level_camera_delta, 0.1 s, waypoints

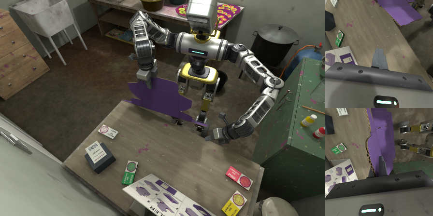R -88 587 581, 1 100 4, 38 -4 92, 2. L 196 792 387, -53 82 19, 84 50 20, 0. Base. Camera 969, -4 80 60, 100 5 0

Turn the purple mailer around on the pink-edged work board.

R493534481500507500498 L499500501500500500501 B500500500
